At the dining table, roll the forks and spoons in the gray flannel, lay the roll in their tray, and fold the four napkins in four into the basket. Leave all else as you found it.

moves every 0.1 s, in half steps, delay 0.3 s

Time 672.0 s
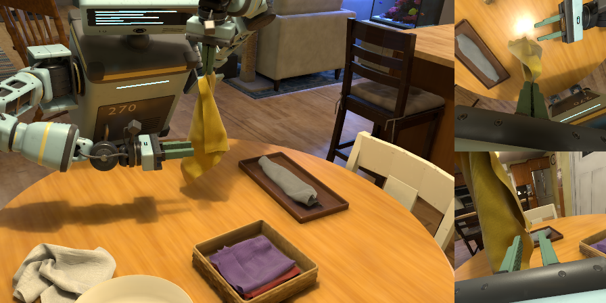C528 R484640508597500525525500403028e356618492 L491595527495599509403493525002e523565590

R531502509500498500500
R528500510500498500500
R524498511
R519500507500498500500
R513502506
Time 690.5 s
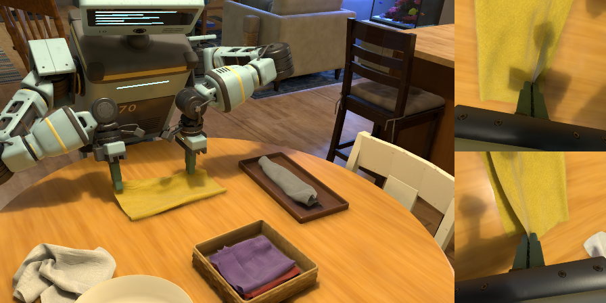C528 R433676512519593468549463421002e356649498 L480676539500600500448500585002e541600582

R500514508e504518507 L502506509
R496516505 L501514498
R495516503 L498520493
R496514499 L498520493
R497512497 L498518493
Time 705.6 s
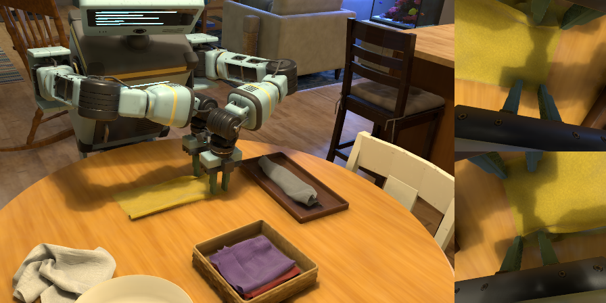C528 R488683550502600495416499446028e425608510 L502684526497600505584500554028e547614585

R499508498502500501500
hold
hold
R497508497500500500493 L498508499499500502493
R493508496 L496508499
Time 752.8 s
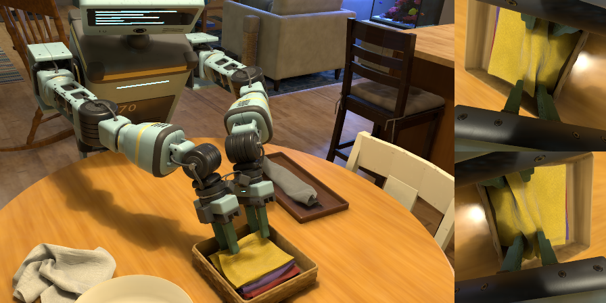C528 R509676451533589469557455431026e425623509 L528676467525589462444545569026e521615564

R493458509503504503500 L495458505504504501500
R491458510503504503500e495468496 L494460507504504501500
R490460514505504504500 L491460510503506503500
R487460515506506502500 L492460512505506504500
R487464517506506502500 L492464514505504504500
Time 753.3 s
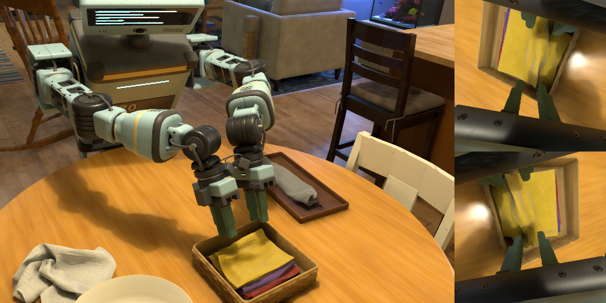C528 R507666453531590469555457429026e422618507 L527666468522590463445543571026e523609565

R487470515503504503500 L489470511503504503500e504476509
R490474514503504503500 L490476512501504502500
R492480512 L493480509502504501500
R493488509 L496486507502502501500
R496494505
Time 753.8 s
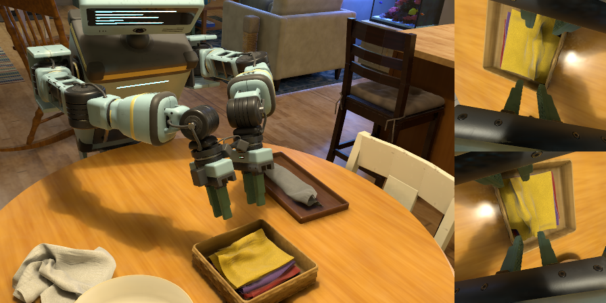C528 R504655457527592471553461424026e419611505 L524655471518592465447539575026e524604567

hold
hold
hold
R505504489498500499481 L500506492498500499481
R508510479494502498500 L503512480496500499500
R512516470492502498500 L504520472494500498500
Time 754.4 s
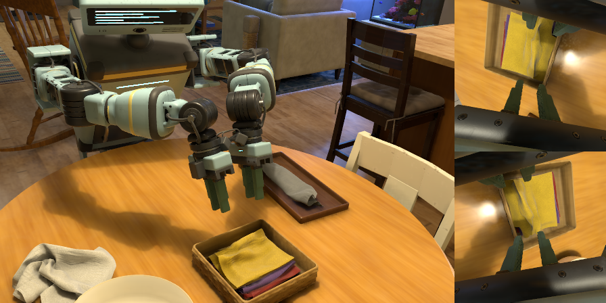C528 R503653459526592472552462424026e417609504 L523653473517592466448538576026e525601568

R514520466491500495500 L503524468492502498500
R516524465489500495500 L503526466493502496500
R514526464487502494500 L503528468491500495500
R515528469487502494500 L502532469489500495500
R511532474485500494500 L505534474488500497500
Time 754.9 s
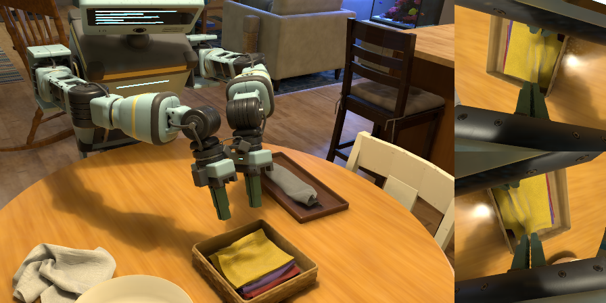C528 R505656453528590467551457425005e421611506 L524656468518591462448542575003e521605565

R509538482487500494500 L503538482490502497500
R503540488491502495500 L501540490493500496500
R501542496495500496500 L501540496
R501542498 L500540500498500499500
R498544499 L499538502e502514499
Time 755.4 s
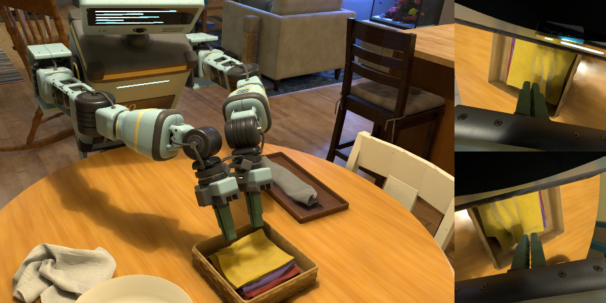C528 R508664446532584457548446431005e423617507 L525665460521586454451550571003e518612562

R499540502 L499538502e499510498
R499536502 L499532502e499512498
R499528504500502500497 L497524503502500501500
R495518509502502501500 L496514507
R492506512504500501507e486492490 L495506509501500502500
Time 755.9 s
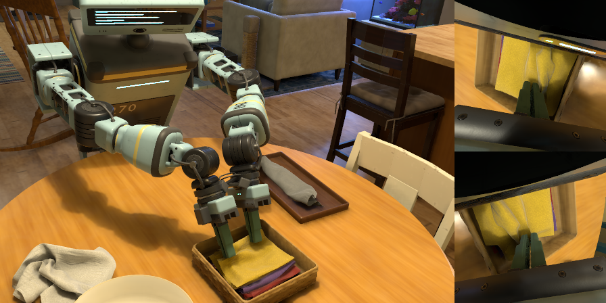C528 R508674446533583455547444432005e422624507 L525675460522585453451552570003e518616562

R493500509
R497500503 L499500502502500501500
L500500500
hold
hold
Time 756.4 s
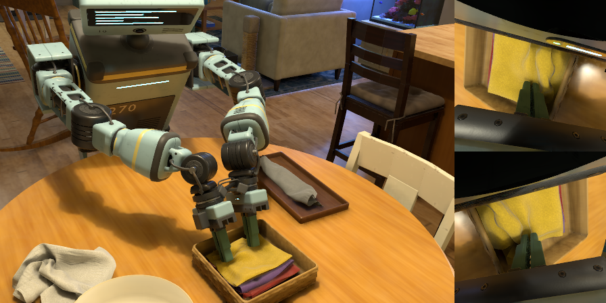C528 R507679448533584456547445431004e420624505 L524679462521586453451550571003e519618563

hold
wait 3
R500486500 L500486500
R499472502 L499472502502500501500
R497458503501500502500 L499456504
R496452507503500503500 L496450505501500502500
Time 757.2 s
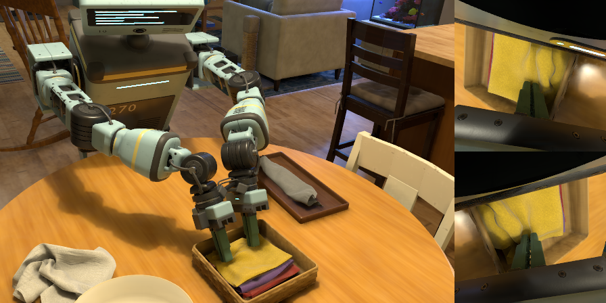C528 R507679448532584456547445431004e420624505 L524679462521586454451550571003e519618563

R495448511505500504500 L495450509505500504500
R490448514505500504500 L492450512507500504500
R481452515507500504500 L489452516507502504500
R474456518507500504500 L486454519507500504500
R472460519507500504500 L488460521507500504500e506468508
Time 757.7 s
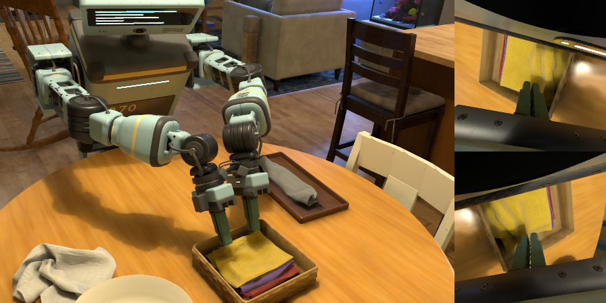C528 R506667449531586458548448429004e419618504 L523667463519588457450547573003e520612563

R469464520507500504500 L487464523507500504500
R471470521507500504500 L490472522507500504500
R474478518505500504500 L488480520
R480484513503500503500 L492484514504500501500
R485490510504500501500 L495488511504500501500
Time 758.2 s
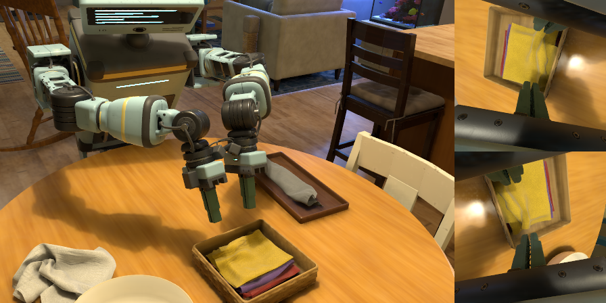C528 R499656454528589463550454426004e412611501 L520656469516591462448540576003e522604566

L496494505
R498498501
hold
hold
R484500498504508501522 L503496511501502502532
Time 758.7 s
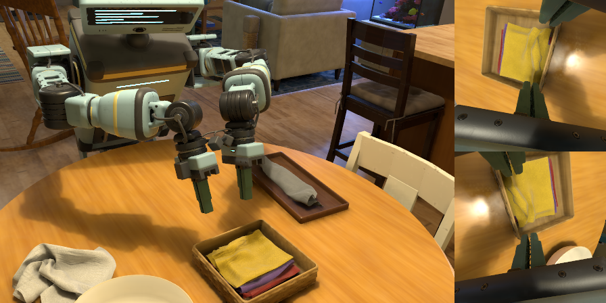C528 R495653457526590466550457425004e407609498 L518653471515592465448537577003e523602567

R466500497508516500500e476494491 L506490522503504505500
R449498496511522497500e459488484 L511484534503506505500
R440500498515526498500 L511482541502506507500
R438500497515530498500 L513478543502506507500
R440502498515530498500 L514484546504508507500
R439502495517530499500 L514486546504508507500e537486537
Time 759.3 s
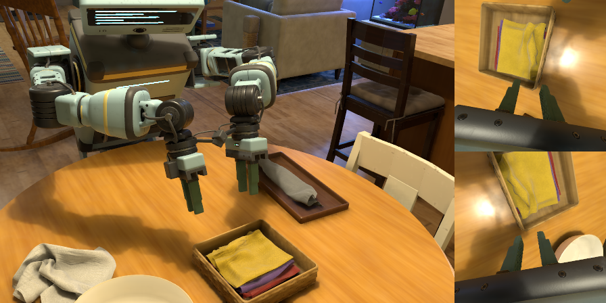C528 R487652456523592469540462417026e402608497 L520650477511593466449535579035e528600570

R440502498517530499500 L514488546504506507500
R442500500515530498500 L514488547504506507500
R442498498515530498500 L515490550504508507500
R444502499515530500500e460498495 L515494550506508510500
R446506499514530502500e466494497 L515496550506508510500
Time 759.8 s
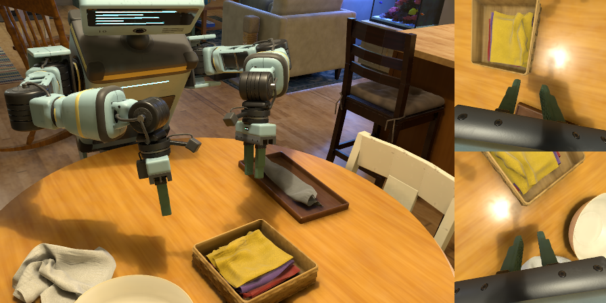C528 R471653456517596477514475404026e390608493 L523646489502595468452529583035e539597581

R444510499512530503500 L515496550506508510500
R444516499512532503500 L515496552505508512500
R446524499512532503500 L516498554505506512500
R448528500512532503500 L515498556505506512500
R448534500511532505500 L515498556505508512500e526502547
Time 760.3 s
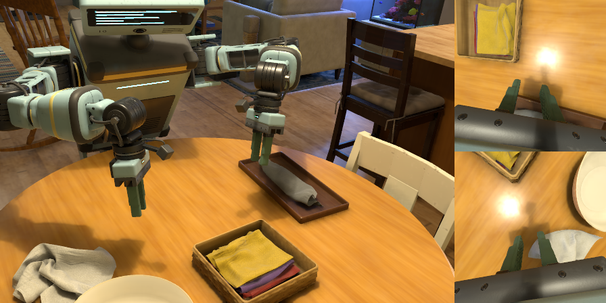C528 R456654455511598484487486402026e379608492 L527645503492596472456521587035e548597592

R450538501511530505500 L515498556505508512500e524504546
R452542501512530503500 L515498556505508512500
R454544502510530503500 L515500556507508512500
R460540501510528503500 L513500549506506510500
R466534501508522502500 L510500544504506507500
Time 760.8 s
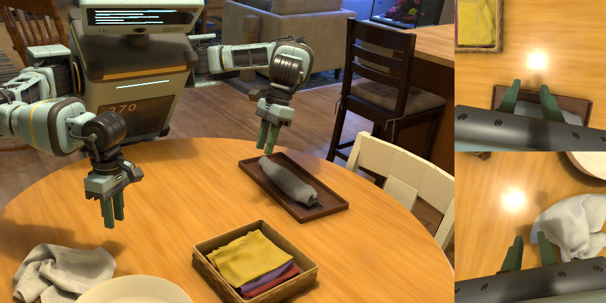C528 R442662455504600492459495409026e370612491 L531644518480595477460513591035e556599604

R473528501505518504500 L509500534503504505500
R481520501503512503500 L508500525503502505500
R490510499504506501500
R498504499 L501500504
R500500500
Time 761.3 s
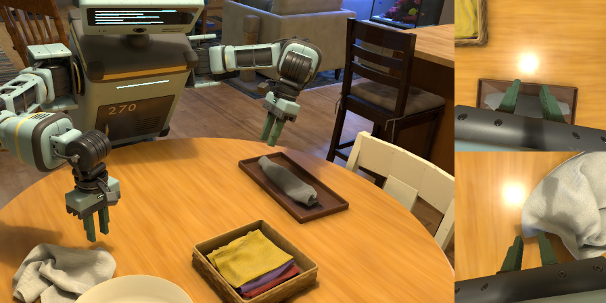C528 R433671455501600499441499419026e363617491 L534644529472594481463507593035e560602614

hold
R500500500
R502508501
R504518501
R503526503500498500500
R503530503
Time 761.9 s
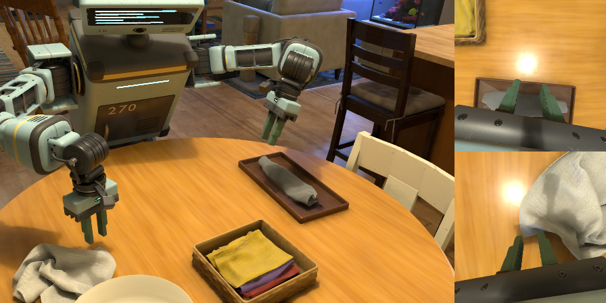C528 R432673456500600500439500421026e363617491 L534644530470594482464506593035e561603616

R501532502500498500500e500506500
R502532501
R500526500
R500524500
R500518500
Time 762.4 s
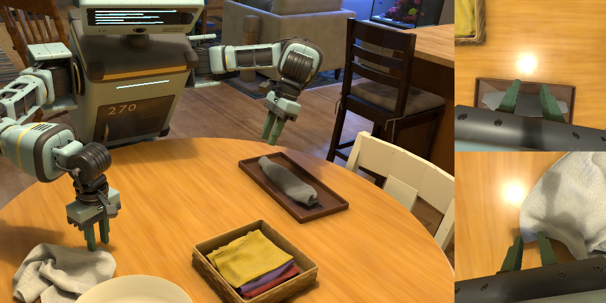C528 R432680456500600500440500420026e363620491 L534644530471594482464506593035e561603616

R500514500
hold
R500508500
hold
hold
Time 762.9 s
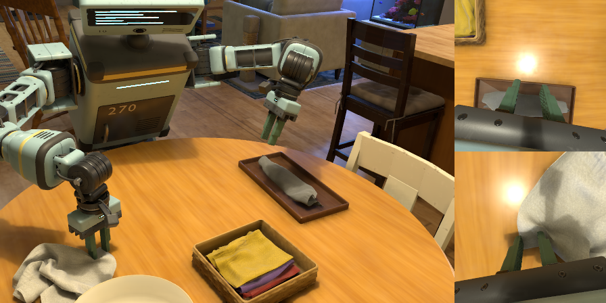C528 R432685456500600500440500420026e364622491 L534644530471594482464506593035e561603616

R500508500500500500495
hold
R500508500500500500495
R500508500502500501495
hold
R499508502500498500495
hold
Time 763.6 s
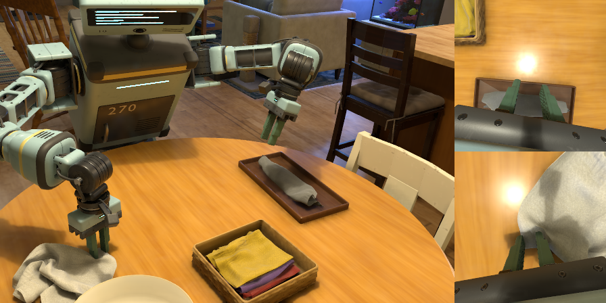C528 R433685456500600499440499420021e364622491 L534644531471594482464506593035e561603616

R499508502502500501496
hold
R500508500502500501497
hold
hold
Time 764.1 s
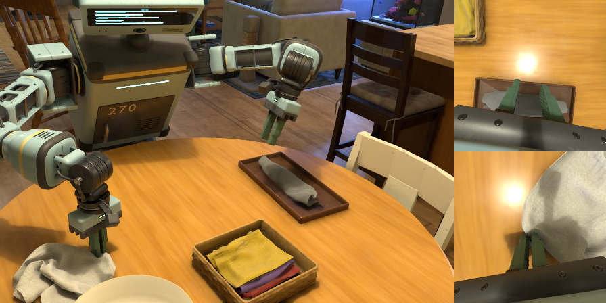C528 R433685456500600499440499420007e364622491 L534644531471594482464506593035e561603616

hold
R499508502500500500497
hold
hold
R501494504502498501504
R502480507502496501500
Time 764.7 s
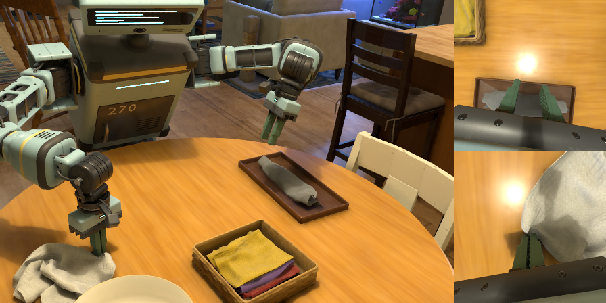C528 R433685456500600499440499420002e364622491 L534644531471594482464506593035e561603616

R504464509500494500500
R503456511500494500500
R503456511500494500500
R504464509500494500500
R504472507
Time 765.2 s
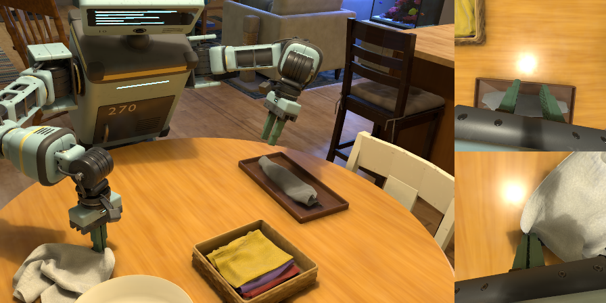C528 R433681457500600500442500418002e363621491 L534644530470594482464506593035e561603616

R503480505500498500500
R501490502
hold
R500500500
hold
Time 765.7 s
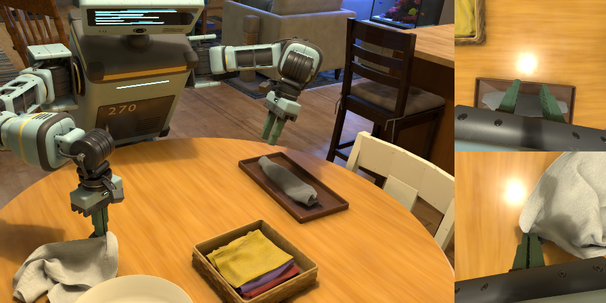C528 R434672460500600500445500416002e363617491 L534644530471594482464506593035e561603616

hold
R503484511500492500500e498484501
R508468523500486500500
R511452534500482500500
R514446539500480500500
R516438540500478500500
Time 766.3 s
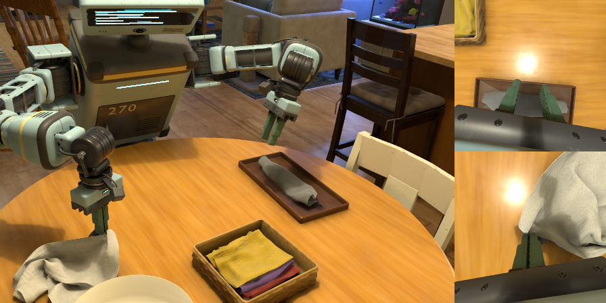C528 R434670461500600500447500415002e363616491 L534644530470594482464506593035e561603616

R515440542502476501500
R515438542502476501500
R517438542501476498500
R518436540501478498500e509468505
R516438540501476498500e511466505
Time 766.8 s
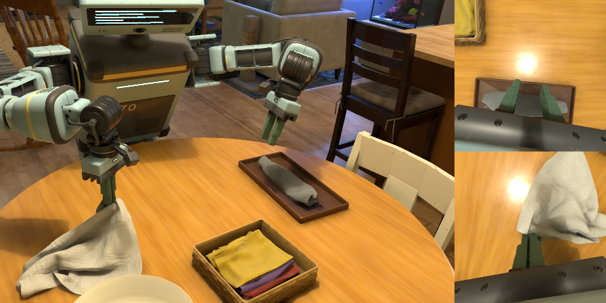C528 R438655470500600500464500407002e364610492 L534644530470594482464506593035e561603616

R516436540501476498500e511470505
R516438540503476497500e515474504
R518436538503476497500e519472505
R519438536501478496500e519468507
R521436537501478498500e519452514
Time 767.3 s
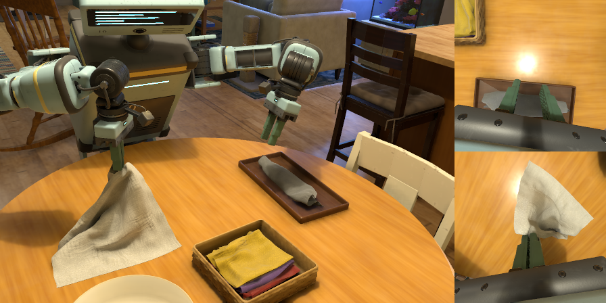C528 R442639481502600500486501401002e367602493 L534644530470594482464506593035e561603616

R521436537501476498500e518450516
R523434536501476496500e523458515
R524436534502478494500
R524438534502480494500
R524436534501480496500
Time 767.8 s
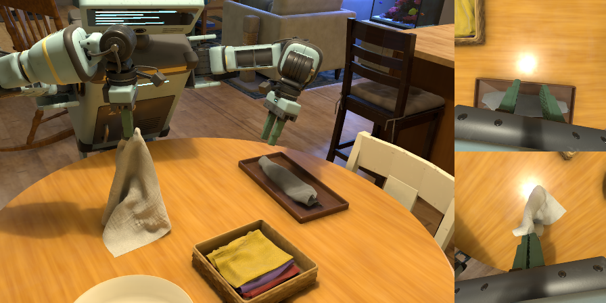C528 R447623490504600502505502400002e372591495 L534644530471594482464506593035e561603616

R526434532501478496500
R527434530500478494500
R527436530500480494500e533464522
R527436528502480494500e535464524
R528434527502482494500e536466527
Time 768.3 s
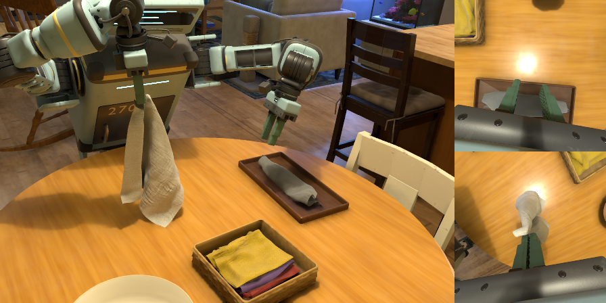C528 R454604500508600505527503404002e380583499 L534644530471594482464506593035e561603616

R527438522500484494500
R524446519499486496500
R520452516501488496500
R516464511501492496500e519476522
R512474508499494496500e509478519
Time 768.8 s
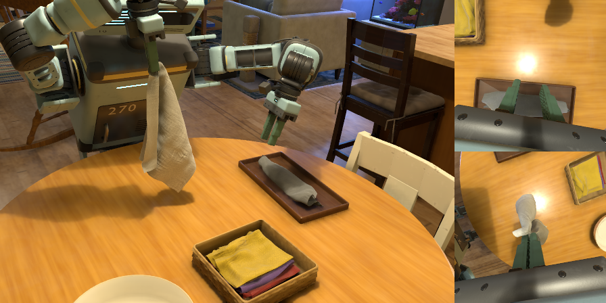C528 R461587508513599507544501410002e389574506 L534644530471594482464506593035e561603616

R505486504e503488511
Re501496504
R500500500
hold
hold
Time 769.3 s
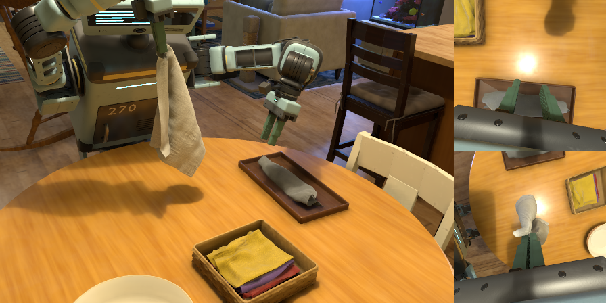C528 R465578510515598508550500413002e394569511 L534644530471594482464506593035e561603616

hold
hold
hold
hold
hold
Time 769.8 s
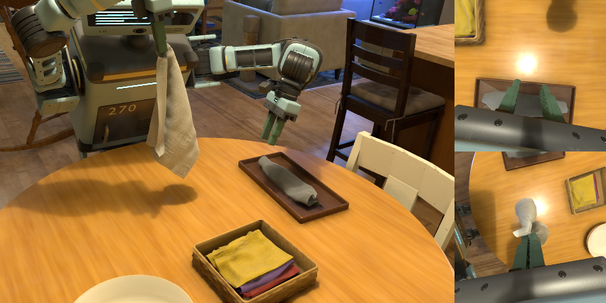C528 R465578510515598508550500413002e394569511 L534644530471594482464506593035e561603616

hold
hold
hold
hold
hold
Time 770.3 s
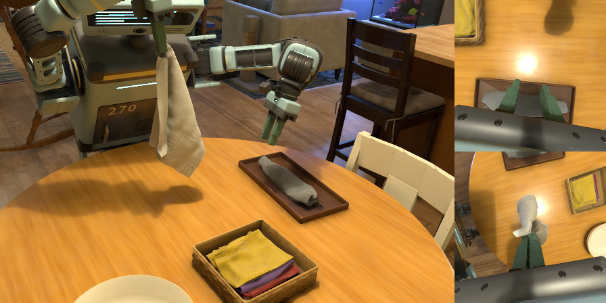C528 R465578510515598508550500413002e394569511 L534644530471594482464506593035e561603616

hold
hold
hold
hold
hold
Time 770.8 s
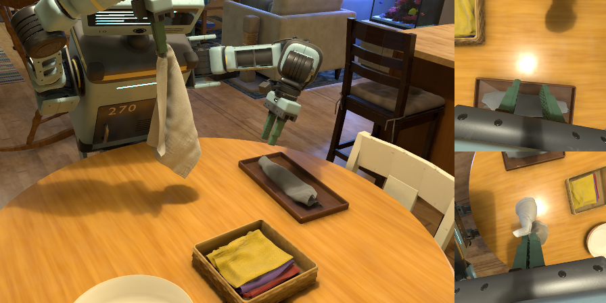C528 R465578510515598508550500413002e394569511 L534644530471594482464506593035e561603616

hold
hold
hold
hold
hold
hold
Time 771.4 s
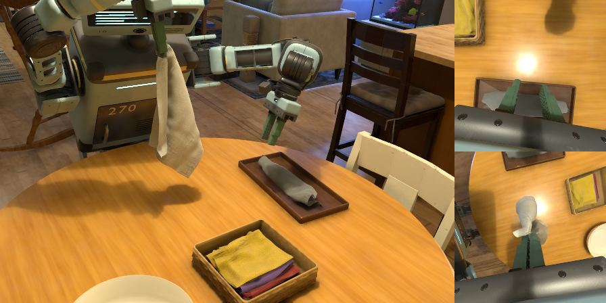C528 R465578510515598508550500413002e394569511 L534644530471594482464506593035e561603616

hold
hold
hold
hold
hold
R501500498498490499500 L496500499498502506505
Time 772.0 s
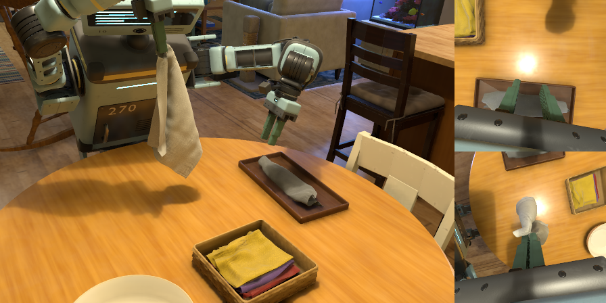C528 R465578510515598508550500413002e394569511 L534644530471594482464506593035e561603616

R501500498496482499500 L494498498497500510500
R501500496496474499500e501496502 L490498497496500513500e503504505
R501500496494470498500 L487496496495500517500e503506505
R499500496492468498500 L487496496497500520500e503512503
R499500496492468500500e499496504 L487496496496498522500e505514505
R502500494494468500500 L485496496494500521500
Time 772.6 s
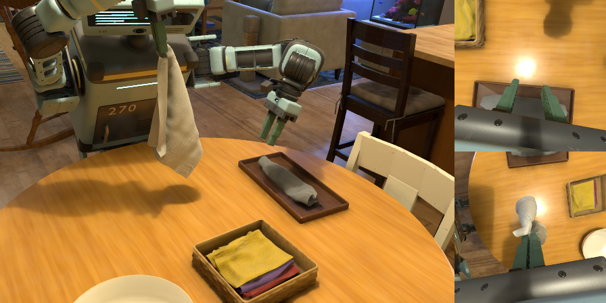C528 R465578510515599508560498420002e394569511 L533644530465592481464505593040e561604616

R501500496494468498500e501496504 L485496496495500519500
R501500496492468498500 L483496495495500519500
R499500496492468498500 L483496495495500519500
R499502496492466498500e501498498 L485496496497500520500
R501500496492466500500 L485494494497500520500
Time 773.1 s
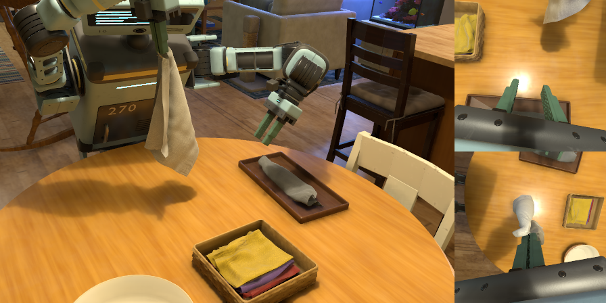C528 R465578509514599507581493441002e395568512 L529643529449583477462503593040e562608618

R499498496494468500500e501496502 L483494495495500519500
R501500496494468500500 L483494495493500519500
R501502496494468500500e499496504 L483496495493500519500
R501502496494466500500 L483494495493500519500
R499500496496466501500e500494506 L483494495493500519500
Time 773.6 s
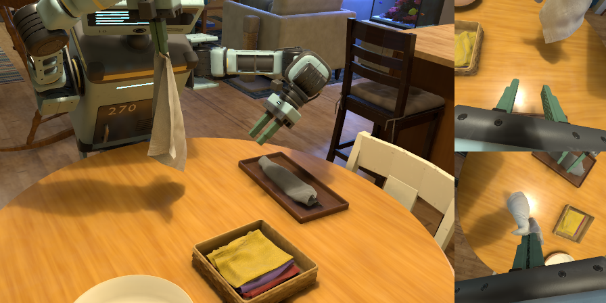C528 R465578508513599504594488469002e395568512 L524641527435571473462500593040e563612619

R499500496496468501500 L481492493493500519500
R499500496494468500500e501494502 L479494492493500519500
R501500496493468502500 L479494494493500519500
R501502496493468502500e501494504 L481494495493500519500
R501502496494466500500 L481494495493500519500
